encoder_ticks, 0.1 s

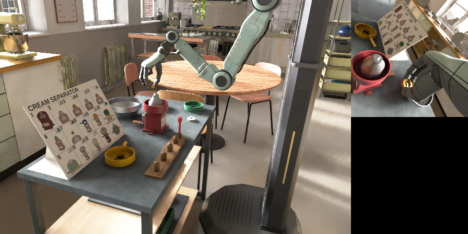R joints 8 16 111 28 -100 -39, 600 39 212, 2 0 -100, 73 68 1, 22, tips 20 35 149, 31 75 150, 8 77 150, -14 51 68. Torso joints 666. Base. Camera 64 1337 599, 27 -88 -38, -95 -30 3
2134,2234,3316,2368,909,1606,22,20,35,149,31,75,150,8,77,150,-14,51,68,666,0,0,2048

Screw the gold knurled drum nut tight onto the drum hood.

2083,2228,3359,2398,853,1591,8,20,45,147,30,72,149,7,71,148,-14,51,67,666,0,0,2048
